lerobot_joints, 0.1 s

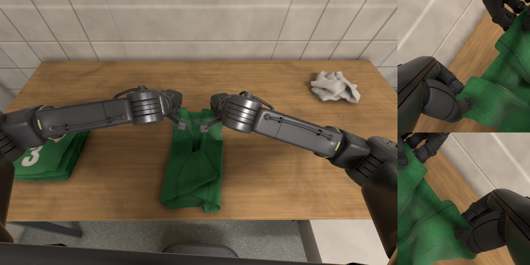R joints 56 32 -73 117 20 -79 62, 521 -30 946, 19 1 -98, 94 27 19, 0, tips 15 40 101, 18 54 106, 4 52 105, -10 46 102, -24 47 92. L joints 66 45 -82 120 26 -70 65, 527 97 945, 19 2 -98, -94 28 -18, 1, tips 14 -37 102, 13 -52 106, 4 -49 105, -11 -45 103, -23 -45 92. Torso joints 750. Base. Head 3 55. Camera 137 4 1408, 56 3 -83, 5 -100 0
{"right_j1.pos": 56.1, "right_j2.pos": 31.7, "right_j3.pos": -72.6, "right_j4.pos": 117.1, "right_j5.pos": 19.8, "right_j6.pos": -79.4, "right_j7.pos": 61.8, "right_grip.pos": 0, "right_thumb_x.pos": 15.1, "right_thumb_y.pos": 40.4, "right_thumb_z.pos": 100.9, "right_index_x.pos": 17.6, "right_index_y.pos": 54.0, "right_index_z.pos": 106.1, "right_middle_x.pos": 3.9, "right_middle_y.pos": 51.8, "right_middle_z.pos": 105.4, "right_ring_x.pos": -10.5, "right_ring_y.pos": 46.0, "right_ring_z.pos": 102.3, "right_little_x.pos": -23.5, "right_little_y.pos": 47.4, "right_little_z.pos": 91.8, "left_j1.pos": 65.6, "left_j2.pos": 44.7, "left_j3.pos": -82.4, "left_j4.pos": 120.3, "left_j5.pos": 25.8, "left_j6.pos": -70.2, "left_j7.pos": 64.9, "left_grip.pos": 1, "left_thumb_x.pos": 14.3, "left_thumb_y.pos": -37.2, "left_thumb_z.pos": 101.9, "left_index_x.pos": 13.3, "left_index_y.pos": -52.3, "left_index_z.pos": 105.6, "left_middle_x.pos": 3.6, "left_middle_y.pos": -49.4, "left_middle_z.pos": 105.0, "left_ring_x.pos": -11.2, "left_ring_y.pos": -44.9, "left_ring_z.pos": 102.8, "left_little_x.pos": -22.8, "left_little_y.pos": -45.4, "left_little_z.pos": 91.8, "t1.pos": 750.2, "forward.pos": 0.0, "left.pos": 0.0, "turn_left.pos": 0.0, "pan.pos": 3.1, "tilt.pos": 55.0}

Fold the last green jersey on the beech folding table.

{"right_j1.pos": 56.1, "right_j2.pos": 31.6, "right_j3.pos": -72.6, "right_j4.pos": 117.0, "right_j5.pos": 19.8, "right_j6.pos": -79.4, "right_j7.pos": 61.8, "right_grip.pos": 0, "right_thumb_x.pos": 16.7, "right_thumb_y.pos": 59.4, "right_thumb_z.pos": 89.2, "right_index_x.pos": 16.6, "right_index_y.pos": 33.3, "right_index_z.pos": 97.8, "right_middle_x.pos": 4.1, "right_middle_y.pos": 42.8, "right_middle_z.pos": 101.4, "right_ring_x.pos": -10.1, "right_ring_y.pos": 45.9, "right_ring_z.pos": 101.7, "right_little_x.pos": -23.5, "right_little_y.pos": 47.4, "right_little_z.pos": 91.8, "left_j1.pos": 65.6, "left_j2.pos": 44.7, "left_j3.pos": -82.4, "left_j4.pos": 120.3, "left_j5.pos": 25.7, "left_j6.pos": -70.1, "left_j7.pos": 64.9, "left_grip.pos": 0, "left_thumb_x.pos": 16.2, "left_thumb_y.pos": -59.5, "left_thumb_z.pos": 89.6, "left_index_x.pos": 16.3, "left_index_y.pos": -32.5, "left_index_z.pos": 97.8, "left_middle_x.pos": 4.1, "left_middle_y.pos": -40.2, "left_middle_z.pos": 100.7, "left_ring_x.pos": -10.9, "left_ring_y.pos": -44.1, "left_ring_z.pos": 102.1, "left_little_x.pos": -22.8, "left_little_y.pos": -45.8, "left_little_z.pos": 91.8, "t1.pos": 750.3, "forward.pos": -44.0, "left.pos": 1.5, "turn_left.pos": -0.2, "pan.pos": 3.2, "tilt.pos": 55.0}
